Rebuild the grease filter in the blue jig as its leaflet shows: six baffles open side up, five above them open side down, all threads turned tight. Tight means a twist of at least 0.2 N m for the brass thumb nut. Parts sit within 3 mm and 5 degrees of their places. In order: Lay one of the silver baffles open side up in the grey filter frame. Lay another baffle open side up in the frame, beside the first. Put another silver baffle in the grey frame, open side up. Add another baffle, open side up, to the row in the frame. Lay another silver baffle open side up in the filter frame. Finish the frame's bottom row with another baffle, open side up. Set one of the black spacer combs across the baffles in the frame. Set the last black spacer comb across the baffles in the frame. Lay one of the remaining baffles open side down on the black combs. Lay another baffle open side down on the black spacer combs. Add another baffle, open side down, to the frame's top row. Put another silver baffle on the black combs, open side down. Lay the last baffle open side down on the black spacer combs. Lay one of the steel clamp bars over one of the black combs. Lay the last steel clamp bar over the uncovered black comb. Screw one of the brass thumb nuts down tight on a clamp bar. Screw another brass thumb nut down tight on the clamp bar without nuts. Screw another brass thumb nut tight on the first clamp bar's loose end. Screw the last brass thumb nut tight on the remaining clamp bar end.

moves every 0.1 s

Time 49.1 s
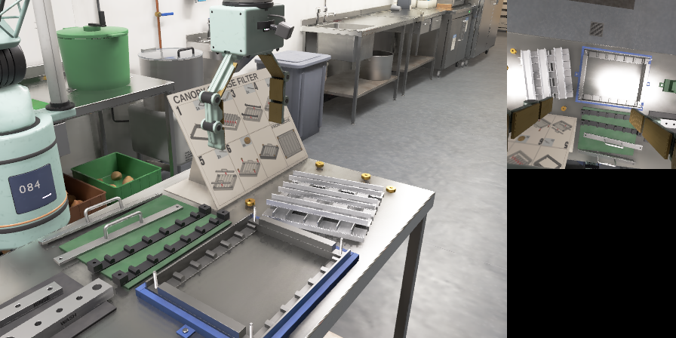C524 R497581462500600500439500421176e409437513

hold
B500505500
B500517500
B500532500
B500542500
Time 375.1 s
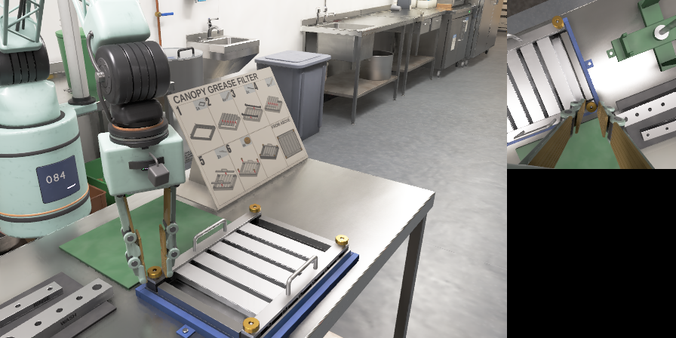C524 R455625418500600500412500453032e406455482

R500500500500457500500
R500500500500458500500
R500500500500458500500
R500500500500458500500
R500500500500458500500
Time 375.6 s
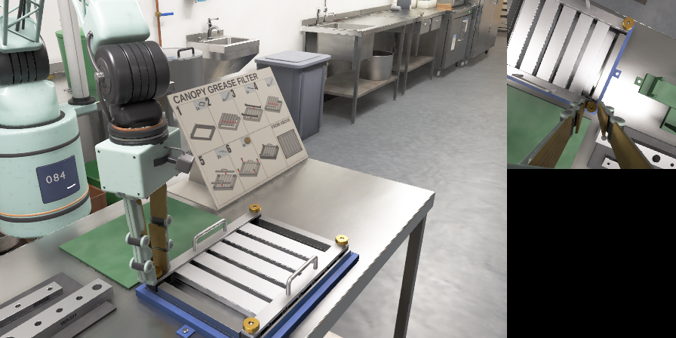C524 R455625418500600500470500405032e406455482

R500500500500457500500
R500500499500457500500
R500500500500458500500
R500500500500458500500
R500500500500457500500
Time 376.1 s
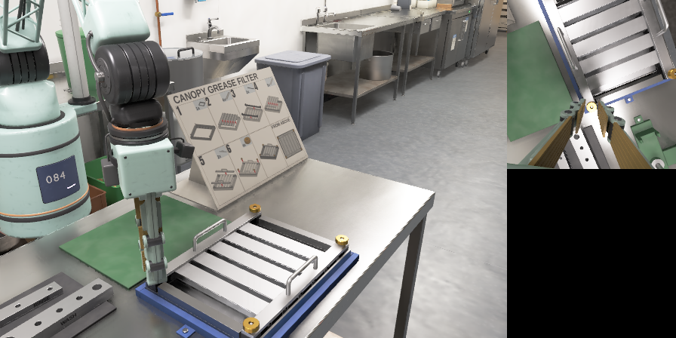C524 R455625418500600500545500411032e406455482

R500500500500457500500
R500500500500457500500
R500500500500458500500
R500500500500458500500
R500500500500458500500
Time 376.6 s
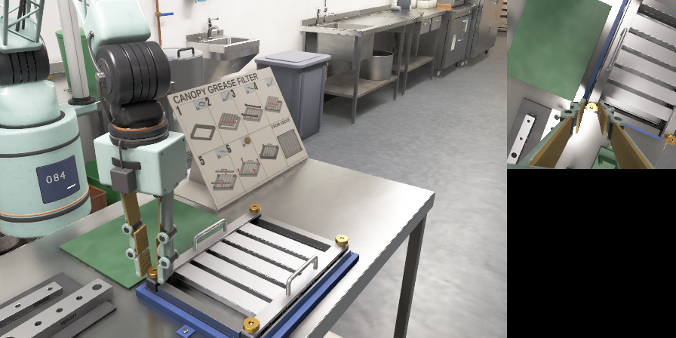C524 R455625418500600500595500469032e406455482

R500500500500457500500
R500500500500457500500
R500500500500465500500
R500500500500482500500
hold
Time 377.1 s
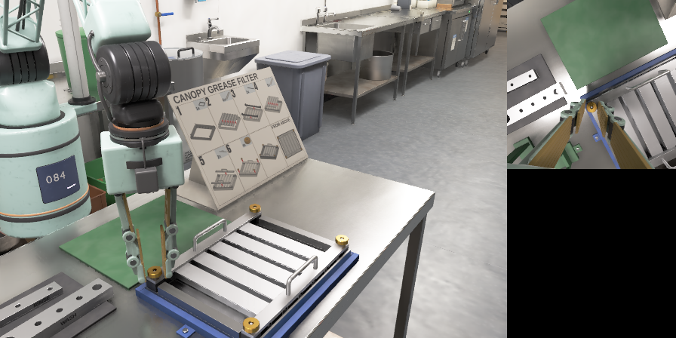C524 R455625418500600500595500531032e406455482

hold
R500500500500502499484
R500500500500505499500
R500499500500519500500
R500500500500534500500
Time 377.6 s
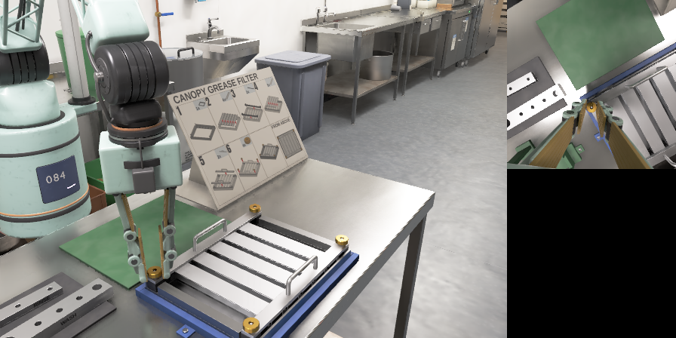C524 R455625418500600500598500520025e406455482

R500500500500542500500
R500500500500543500500
R500500500500543500500
R500500500500543500490
R500500500500542500500
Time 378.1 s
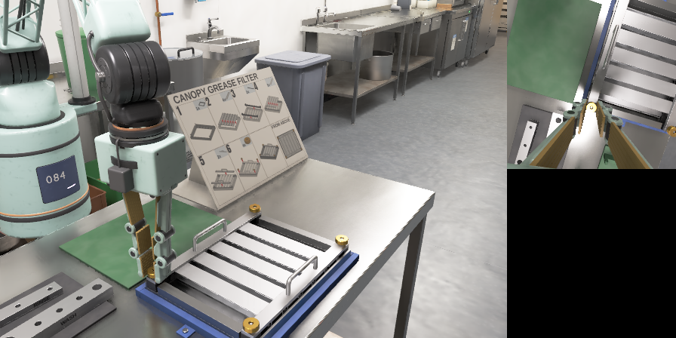C524 R455625418500600500584500446024e406455482

R500500500500542500500
R500500500500543500500
R500500500500543500500
R500500500500542500500
R500500500500542500500
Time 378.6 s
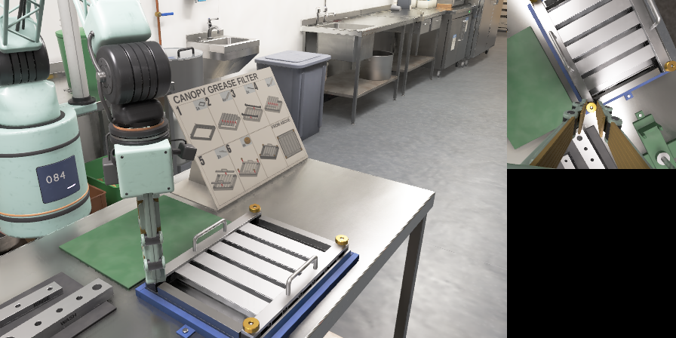C524 R455625418500600500522500402024e406455482

R499500500500543500500
R499500500500543500500
R499500500500543500500
R500500500500542500500
R500499500500542500500
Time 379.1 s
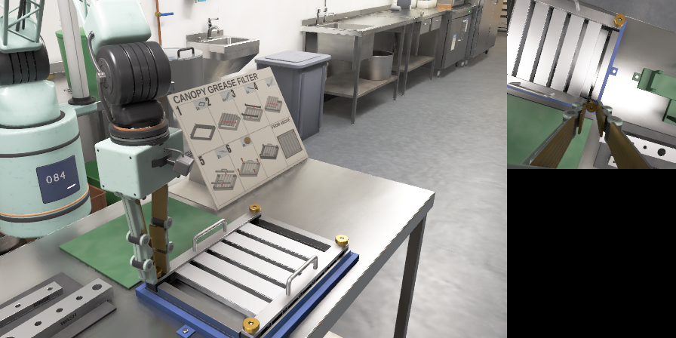C524 R455626418500600500447500415024e406455482

R500499500500543500500
R500499500500543500500
R500499500500542500500
R500499500500542500500
R500499500500543500500
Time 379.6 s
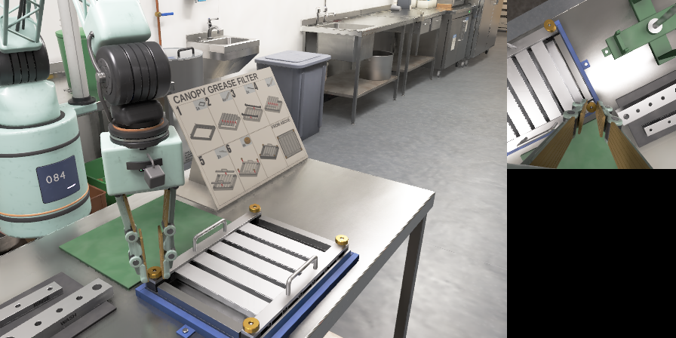C524 R455626417500600500403500477024e406455482

R500499500500543500500
R500499500500543500500
R500499500500542500500
R500499500500542500500
R500499500500543500500
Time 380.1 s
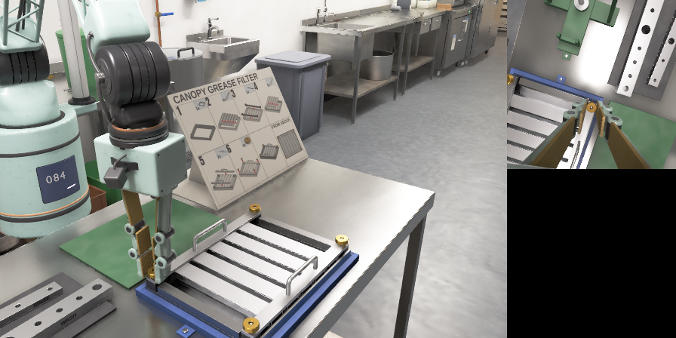C524 R455626417500600500415500552024e406455482

R500499500500543500500
R500499500500543500500
R500499500500542500500
R500499500500542500500
R500499500500542500500
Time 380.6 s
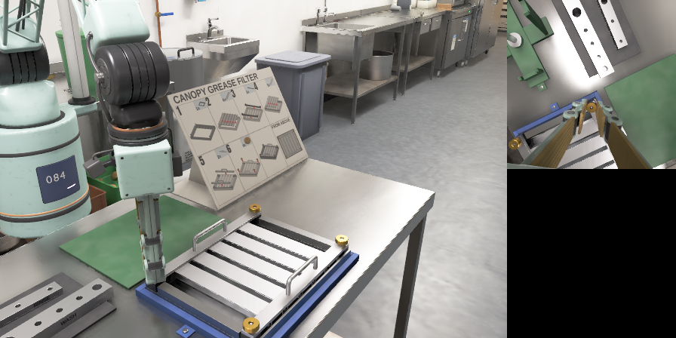C524 R455626418500600500476500597024e406455482

R500499500500543500500
R500499500500543500500
R500499500500543500500
R500499500500542500500
R500499500500537500500
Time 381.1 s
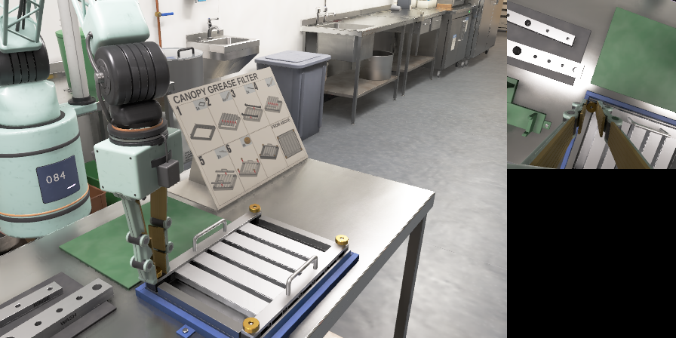C524 R455626418500600500551500586024e406455482

R500499500500522500500
hold
R500499500500501500500
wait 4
R500498500
hold
hold
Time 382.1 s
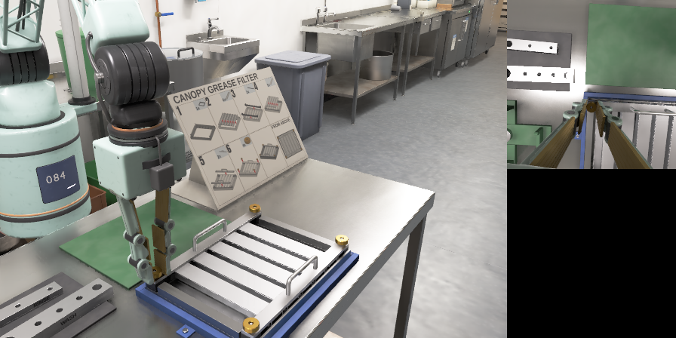C524 R455626418500600500567500574024e406455482

R500498500500499500510
R500498500500495500508
R500498500500481500500
R500500500500467500500
R500501500500460500500
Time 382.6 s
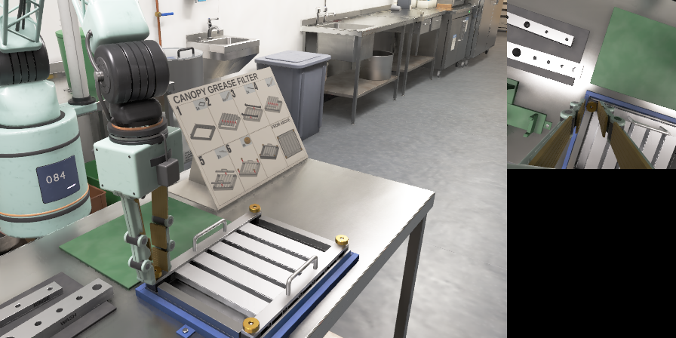C524 R455625418500600500539500592032e406455482

R500500500500459500500
R500500500500459500500
R500500500500459500500
R500500500500459500500
R500500500500459500500
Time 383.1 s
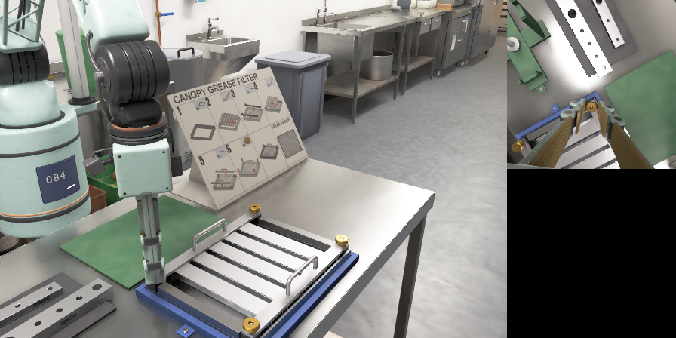C524 R455625418500600500466500594032e406455482

R500500500500459500500
R500500500500459500500
R500500500500459500500
R500500500500459500500
R500500500500459500500
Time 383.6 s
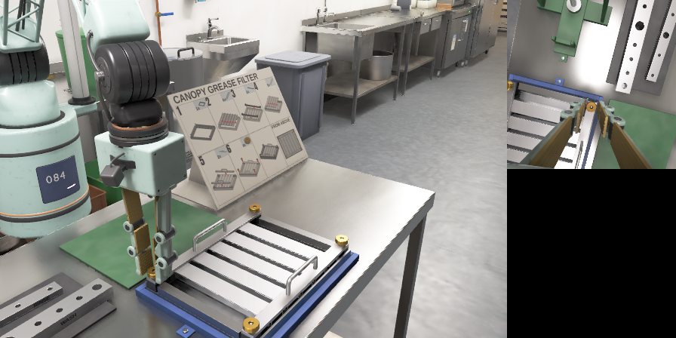C524 R455625418500600500411500545032e406455482

R500500500500459500500
R500500500500459500500
R500500500500459500500
R500500500500459500500
R500500500500459500500
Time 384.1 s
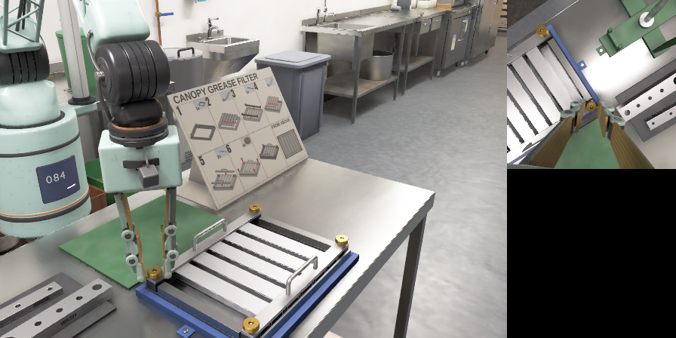C524 R455625418500600500404500472032e406455482

R500500500500459500500
R500500500500459500500
R500500500500458500500
R500500500500457500500
R500500500500457500500
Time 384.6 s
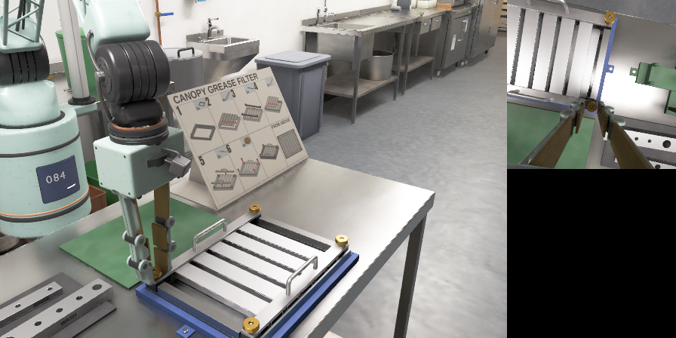C524 R455625418500600500451500413032e406455482

R500500500500458500500
R500500500500458500500
R500500500500457500500
R500500500500457500500
R500500500500457500500
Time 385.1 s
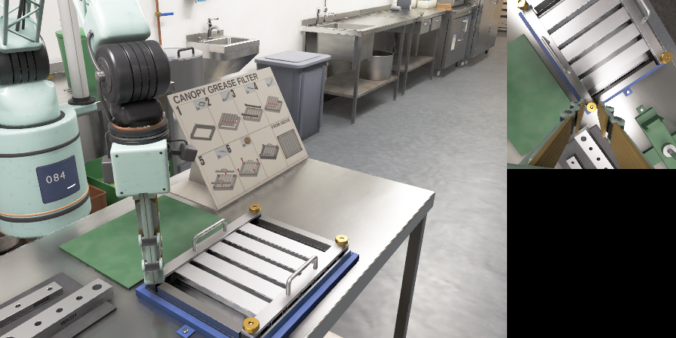C524 R455625418500600500526500403032e406455482

R500500500500457500500
R500500500500457500500
R500500500500464500500
R500500500500480500500
hold
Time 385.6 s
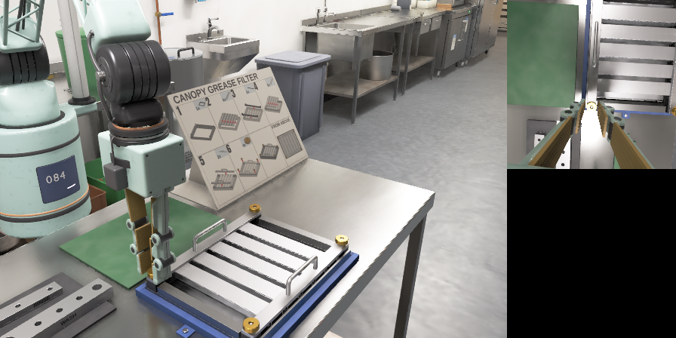C524 R455625418500600500575500433032e406455482

hold
hold
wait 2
R500501500
hold
hold
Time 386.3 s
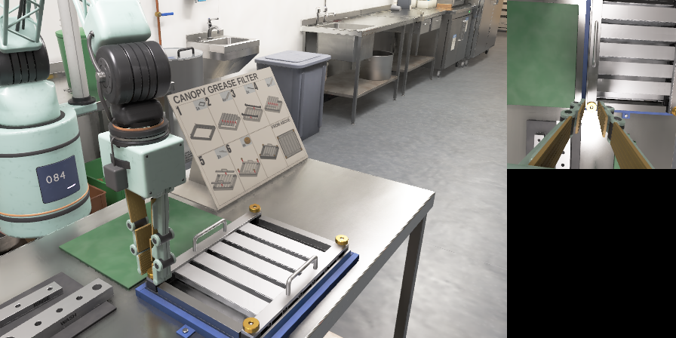C524 R455625418500600500574500433032e406455482

hold
R500500500500501500468
R500500500500505500500
R500500500500519500500
R500500500500534500500
R500500500500542500500
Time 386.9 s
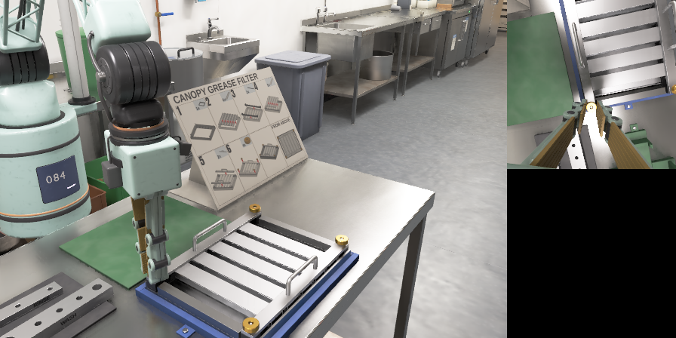C524 R455625418500600500548500412024e406455482

R500500500500543500500
R500500500500543500500
R500500500500543500500
R500500500500543500500
R500500500500543500500
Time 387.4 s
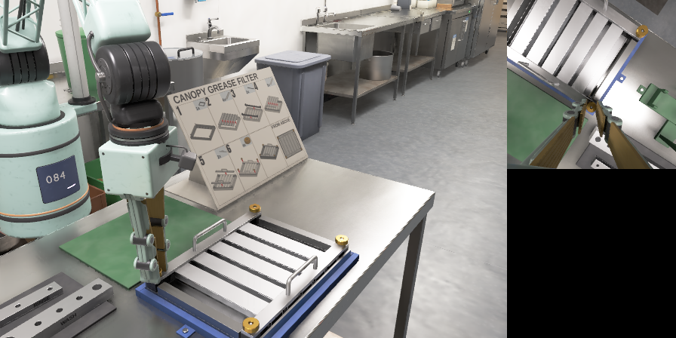C524 R455625418500600500471500404024e406455482

R500500500500542500500
R500500500500542500500
R500500500500543500500
R500500500500543500500
R500500500500543500500
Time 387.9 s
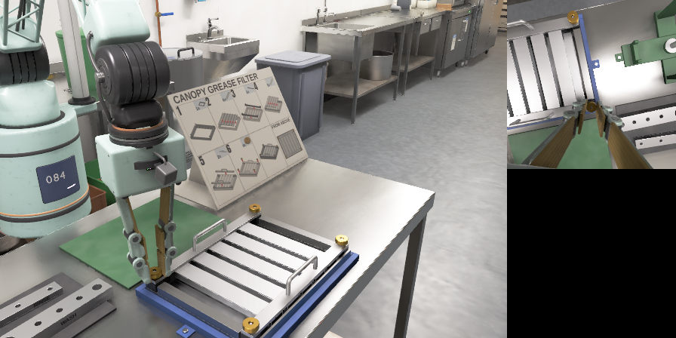C524 R455625418500600500412500452024e406455482

R500500500500543500500
R500500500500543500500
R500500500500543500500
R500499500500543500500
R500499500500543500500
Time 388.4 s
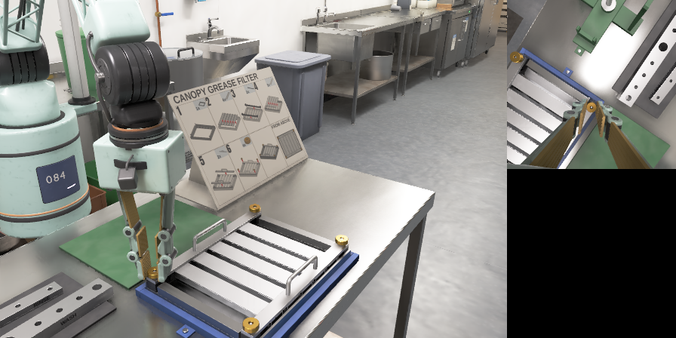C524 R455626418500600500404500528024e406455482

R500499500500543500500
R500499500500544500500
R500499500500544500500
R500499500500542500500
R500498500500526500500
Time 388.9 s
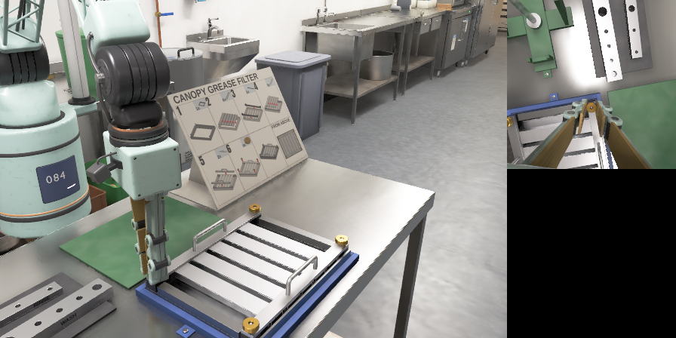C524 R455626418500600500448500586024e406455482

R500498500500510500500
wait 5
R500497500
hold
hold
R500497500500515500500
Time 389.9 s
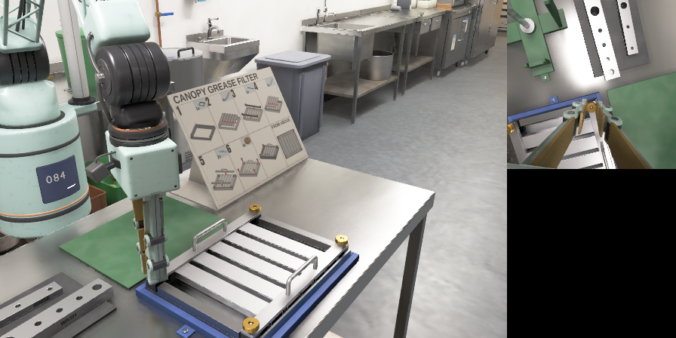C524 R455626418500600500452500588024e406455482

R500497500500527500500
R500497500500523500500
hold
hold
hold
R500496500500501500540
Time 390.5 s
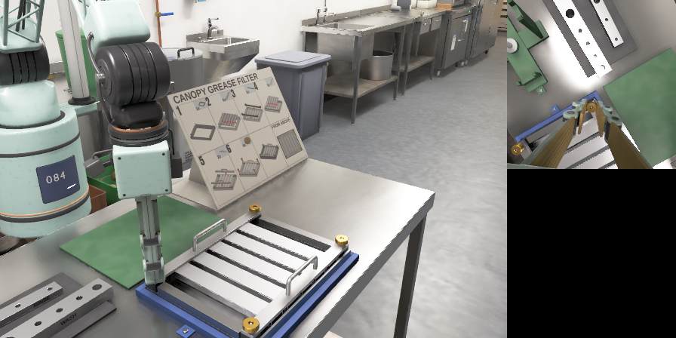C524 R455626418500600500475500597024e406455482

R500496500500501500540
R500497500500500500540
R500501500500500500533
hold
hold
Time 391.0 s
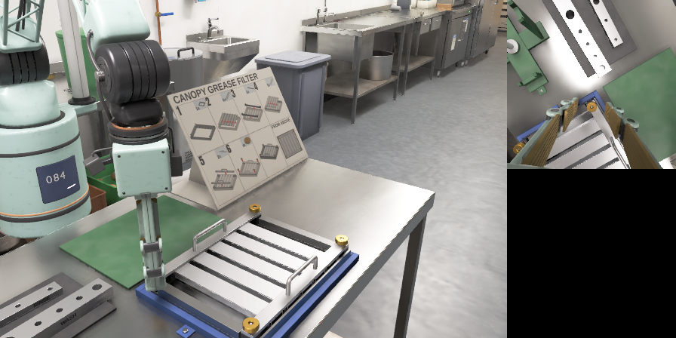C524 R455625417500600500476500597070e406455482

hold
hold
R500493500
R500481500
R500466500
R500454501
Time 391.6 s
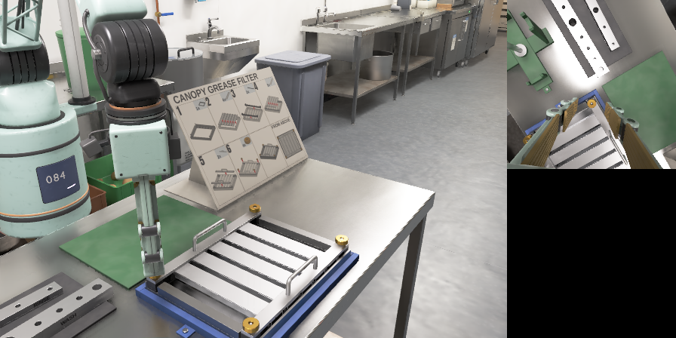C524 R455615417500600500476500597070e404451485

R500449501
R499447501
R500451500
R500458499
R500469500
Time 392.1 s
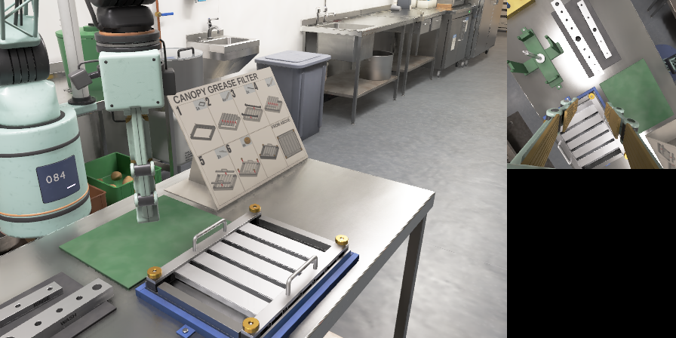C524 R455590418501600499476501597070e396440495

R500480500
R500489500
hold
hold
R500500500
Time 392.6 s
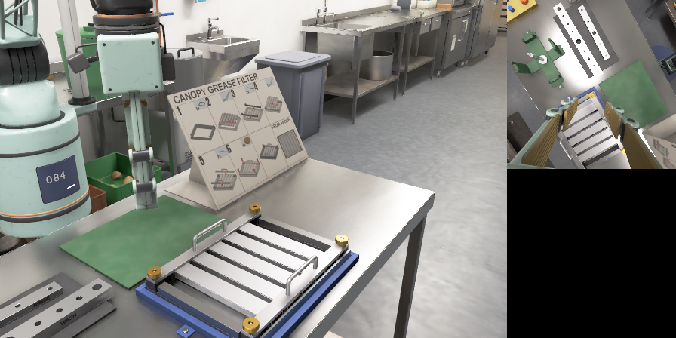C524 R455586418500600500476500597070e395438497

hold
hold
hold
R500502500
hold
hold
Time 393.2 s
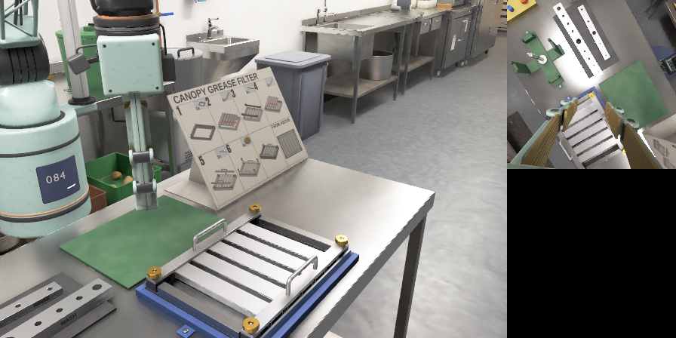C524 R455587417500600500476500597070e395438497

hold
hold
hold
hold
hold
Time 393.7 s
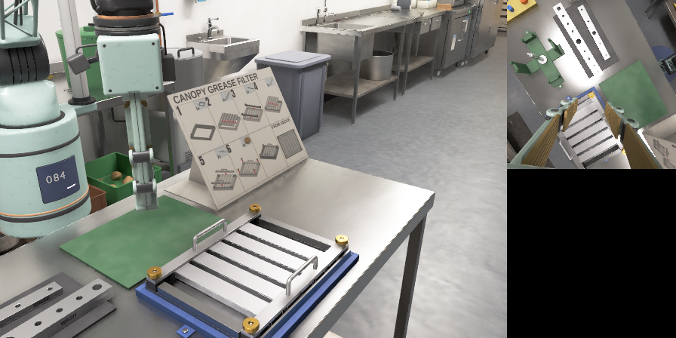C524 R455586418500600500476500597070e395438497

hold
hold
hold
hold
hold
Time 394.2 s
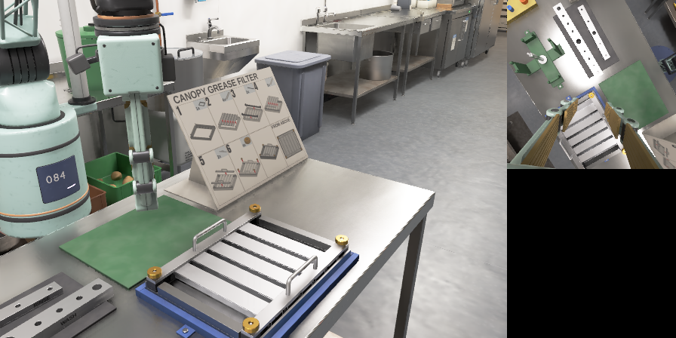C524 R455586418500600500476500597070e395438497

done
